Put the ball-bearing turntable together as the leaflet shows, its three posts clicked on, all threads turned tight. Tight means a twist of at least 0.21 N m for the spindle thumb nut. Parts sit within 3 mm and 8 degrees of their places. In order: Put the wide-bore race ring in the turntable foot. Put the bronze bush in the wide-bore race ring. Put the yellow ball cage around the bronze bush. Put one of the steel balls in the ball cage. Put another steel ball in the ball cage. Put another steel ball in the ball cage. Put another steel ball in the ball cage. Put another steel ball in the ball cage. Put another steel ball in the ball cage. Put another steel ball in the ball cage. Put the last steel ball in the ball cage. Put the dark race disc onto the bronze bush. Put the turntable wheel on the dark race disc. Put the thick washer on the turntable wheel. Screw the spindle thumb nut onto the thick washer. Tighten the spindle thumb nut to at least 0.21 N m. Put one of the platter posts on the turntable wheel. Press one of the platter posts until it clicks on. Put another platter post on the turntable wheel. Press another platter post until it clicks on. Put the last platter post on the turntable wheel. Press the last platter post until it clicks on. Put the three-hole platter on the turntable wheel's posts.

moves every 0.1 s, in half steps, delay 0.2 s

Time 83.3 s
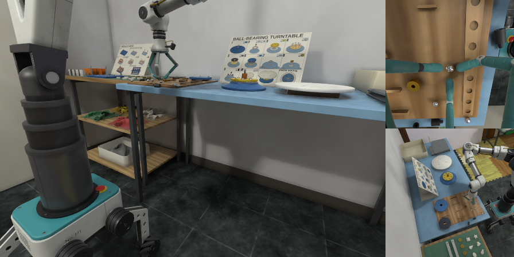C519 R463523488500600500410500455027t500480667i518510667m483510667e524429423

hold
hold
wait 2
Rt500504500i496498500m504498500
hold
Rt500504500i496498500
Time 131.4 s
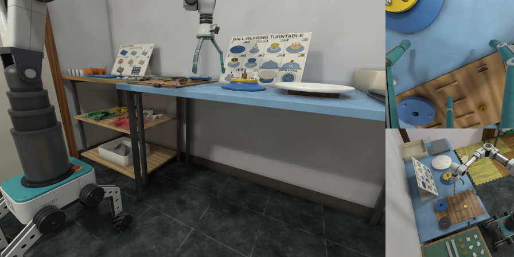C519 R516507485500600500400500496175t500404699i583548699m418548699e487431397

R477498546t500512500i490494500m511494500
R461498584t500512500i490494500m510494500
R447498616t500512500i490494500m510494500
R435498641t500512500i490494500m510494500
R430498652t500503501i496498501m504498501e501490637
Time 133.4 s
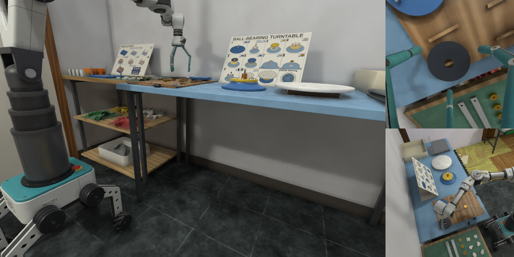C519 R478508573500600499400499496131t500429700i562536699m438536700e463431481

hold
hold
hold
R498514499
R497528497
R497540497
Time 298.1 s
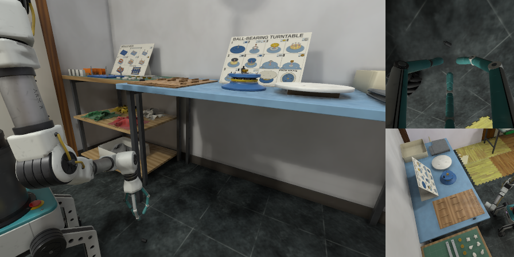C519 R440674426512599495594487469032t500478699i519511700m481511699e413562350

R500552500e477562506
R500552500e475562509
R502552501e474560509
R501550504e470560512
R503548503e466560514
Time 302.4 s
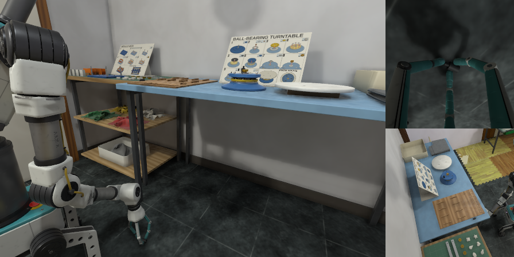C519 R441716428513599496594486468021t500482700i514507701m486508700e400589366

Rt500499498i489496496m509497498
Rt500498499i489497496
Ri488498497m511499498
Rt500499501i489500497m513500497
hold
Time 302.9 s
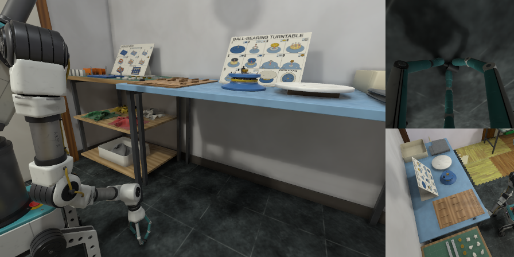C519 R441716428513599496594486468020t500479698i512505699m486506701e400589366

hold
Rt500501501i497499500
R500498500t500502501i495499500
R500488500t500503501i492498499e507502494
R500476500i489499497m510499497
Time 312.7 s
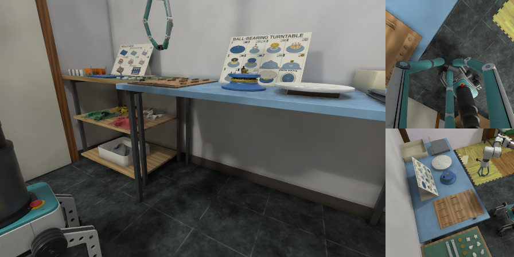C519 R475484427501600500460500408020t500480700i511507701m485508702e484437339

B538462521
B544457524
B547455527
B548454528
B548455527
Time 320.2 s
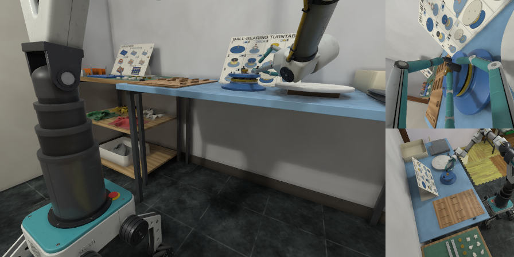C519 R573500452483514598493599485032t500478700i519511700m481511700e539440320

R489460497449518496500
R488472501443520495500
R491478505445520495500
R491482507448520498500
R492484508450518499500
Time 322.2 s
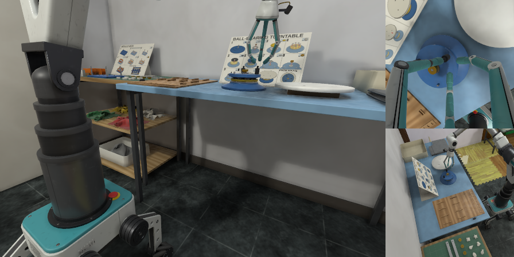C519 R571494450506597525466525410032t500478700i520511700m481511700e541395348

R493496510473510508500
hold
hold
hold
hold
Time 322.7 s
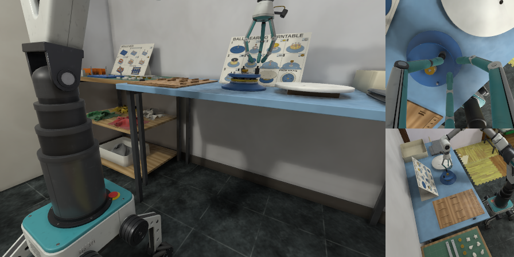C519 R569494452500600500457500410032t500478700i520511700m481511700e538387373

R498498499
R498502499
R496506499
R496510499
R496512499
R498510499
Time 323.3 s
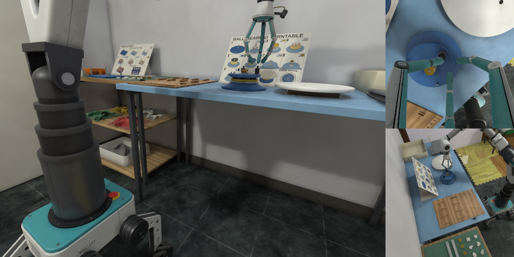C519 R569494451500600500457500410032t500478700i520511700m481511700e538387374

R498508499
R498506499
R498506499
R496506499
R496510499t500499500
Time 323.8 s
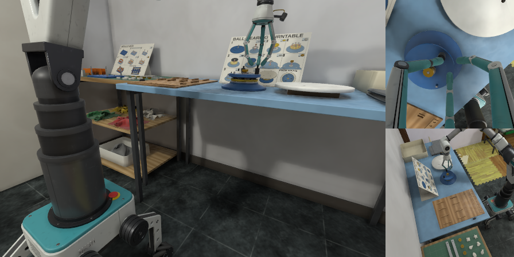C519 R569497451500600500457500410032t500478699i520511700m481511700e539388374

R498512499
R498514499
R497516497t500497501
R497518497t500496502
R497520497t500495502
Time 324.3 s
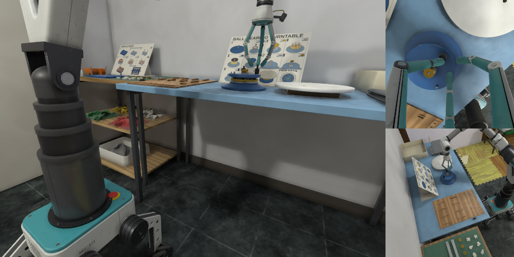C519 R569497452501600501456501410030t500480698i520511700m481511700e539388374

R497522497t500495503
Rt500493503
hold
R496520495t500491504
R500500500500500500500t500490504
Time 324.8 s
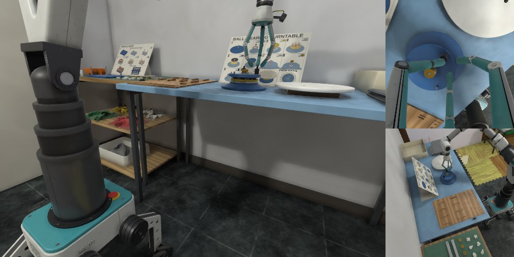C519 R570497452501600502456502410029t500482698i520511700m481511700e539388374

Rt500489505
Rt500489504
hold
hold
Rt500497501
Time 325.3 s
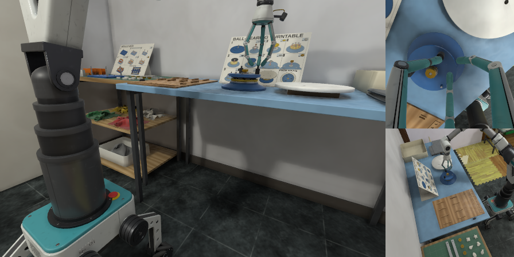C519 R570497453502600503456504410035t500474701i520511700m481511700e539388373

Rt500499500
R495492495
R491472490t500500499
R478456481498486501500t500501500
R456448469498464501500t500504499
R431454453498438501500t500504499
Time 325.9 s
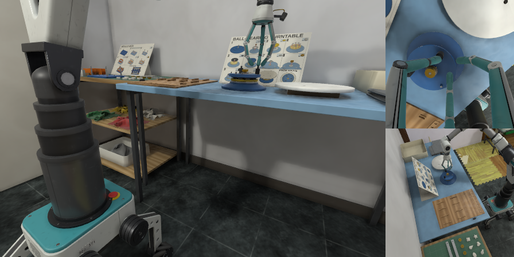C519 R570496452501600502456503410035t500473701i520511700m481511700e539387373

R409464440498416501500
R396470433498402501500
R389472429496394501500
R386472428496392501500
R386472428496392501500
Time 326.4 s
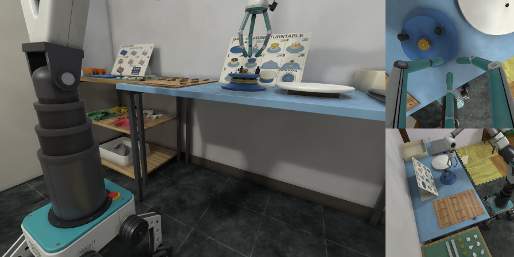C519 R558488443501600502494502400033t500477700i520511700m481511700e537385359

R389472429496396501500
R396474433496402501500
R409478442496414501500
R427482454496430501500
R445486466498450501500
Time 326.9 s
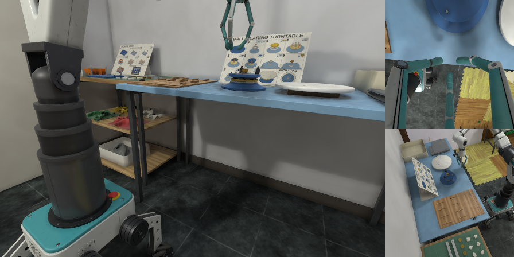C519 R536483429500600500561500421033t500477700i520511700m481511700e536389342

R463490477498466501500
R477494486498480501500
hold
hold
hold
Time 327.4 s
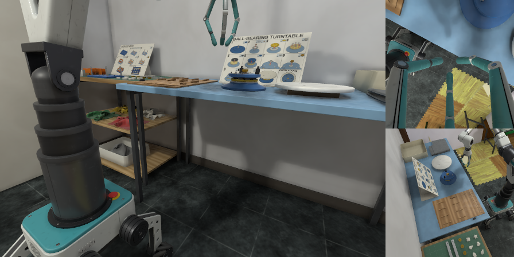C519 R526481422500600499585500447033t500477700i520511700m481511700e536392336

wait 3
R498498501502500501500
R500500500503500503500
R504504499505502505500
R508508500508502506500
R510510499510504507500e507546467
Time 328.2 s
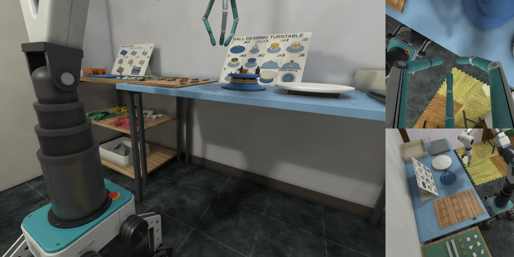C519 R526481422499600499586501449033t500477700i520511700m481511700e536393335

R511516501511504509500e509552464
R509520504514504513500e508560462
R508526508516502514500e512576461
R508530512519502517500e513588463
R503534518522500519500e513600465
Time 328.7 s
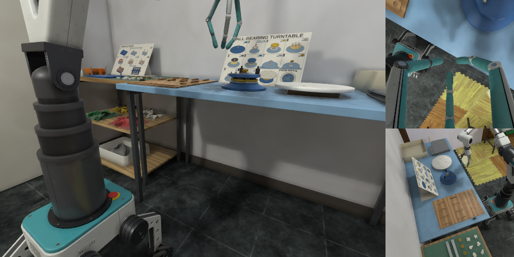C519 R527484422493600506584509447033t500477700i520511700m481511700e537401330

R499540525522498521500e515612471
R491546536524496520500e516622481
R482548549527494522500e516632489
R471550560527490524500e516640504
R461550575530486525500e516642520
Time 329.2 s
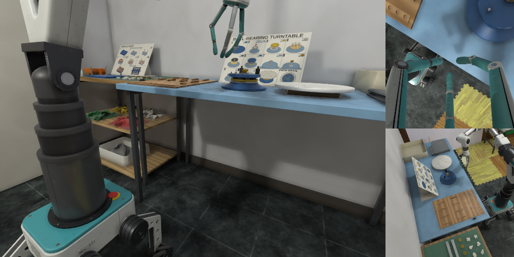C519 R528491427480596520582527450033t500477700i520511700m481511700e540419324

R450548589530484525500e516636541
R440542604529480523500e515632562
R428532614529476521500e515622583
R414524624527470522500e514616604
R402516633526468520500e512606625
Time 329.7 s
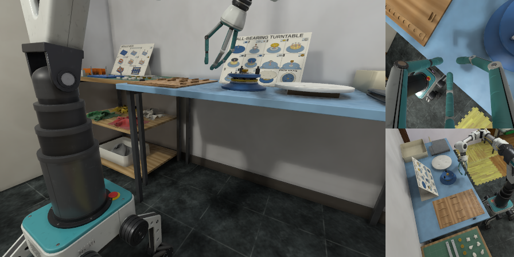C519 R520500442462586535579549464033t500477700i520511700m481511700e543447329

R389504639525464516500e509592645
R375494641524460512500e505574660
R365484641522456506500e501550674
R353476636521452502500e496526686
R343470629520448497500e489504692
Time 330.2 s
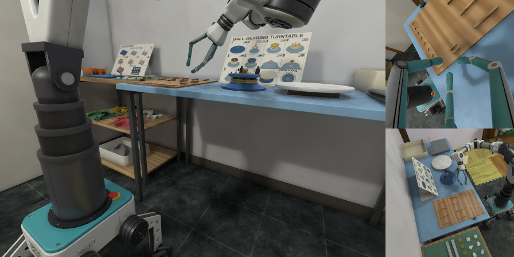C519 R500502468444573538577563491033t500477700i520511700m481511700e545468354

R336466618518446491500e480482695
R333466607516446483500e469462695
R335468592516446477500e460442690
R339472578515448471500e451424680
R348476565514448467500e443408668
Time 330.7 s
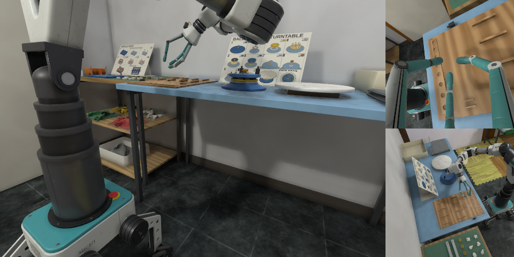C519 R470498492434571525575561526033t500477700i520511700m481511700e543469392

R360480556515450463500e433396656
R374488546513452459500e425388641
R388494539512456455500e418384624
R405498533512460453500e414384609
R421502528512464453500e412386593
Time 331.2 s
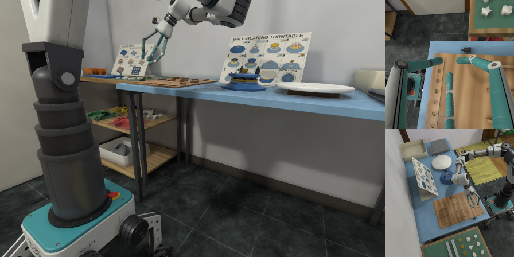C519 R441494505444582509571541557033t500477700i520511700m481511700e531452426

R437504526512466453500e410390579
R451504526512470453500e409396567
R463502525512472455500e411402554
R475502523511476457500e416412542
R483502521510480460500e420418533
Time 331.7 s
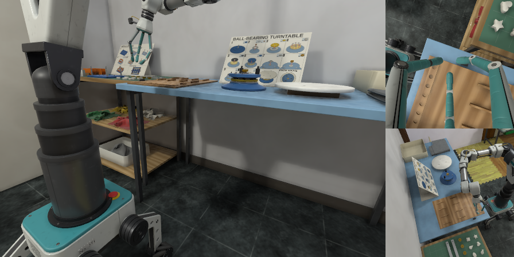C519 R428496510470595505562515577033t500477700i520511700m481511700e513430445

R491500519509484464500e426432527
R495498518508486469500e435442520
R499496517507488473500e444454516
R500496515506490478500e455464510
R501496510505494482500e465472508
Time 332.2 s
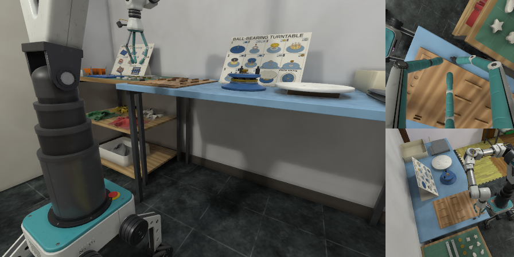C519 R426497515495599509553495585033t500477700i520511700m481511700e498414452

R500496506
R499496502502498493500
hold
R498498501
hold
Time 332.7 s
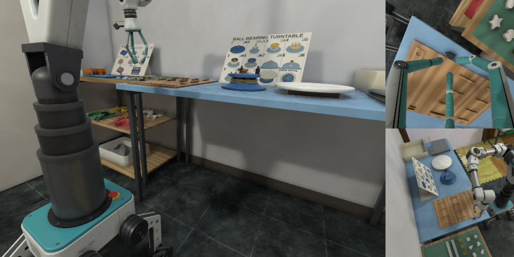C519 R427496517506599512548487587033t500477700i520511700m481511700e491408453

hold
hold
hold
R498500499
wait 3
R500522500
R501544504
R504568505
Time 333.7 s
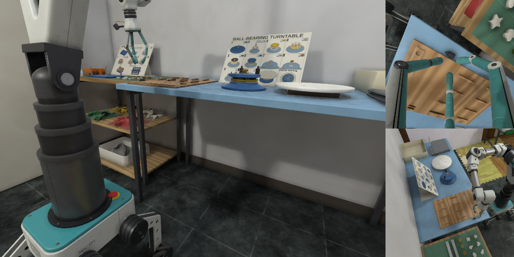C519 R427496517506599512547486587033t500477700i520511700m481511700e491408453

R504576507
R504576507
R504572507
R502562506
R502550506
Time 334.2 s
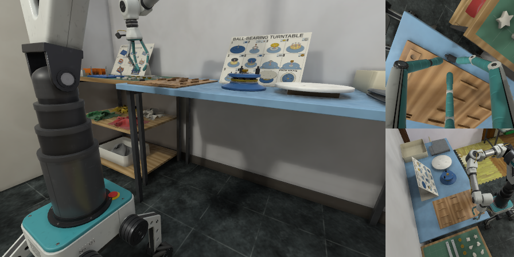C519 R429508518507599512547486587033t500477700i520511700m481511700e491414455

R499538504
R499532502
R498522501
hold
hold
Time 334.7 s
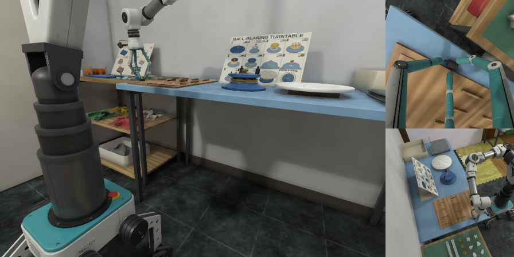C519 R429518520506599512547486587033t500477700i520511700m481511700e490420457

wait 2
R496498499
R494498500
R491498498500498500500m500500499
R489500499
R487500499
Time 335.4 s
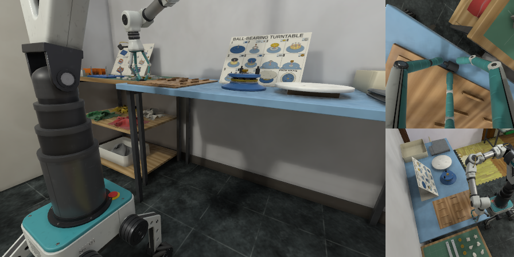C519 R429520520507599512547486587033t500477700i520511700m481511700e490421457

R488502501
R488502503
R489502505
R489502505
R489502505
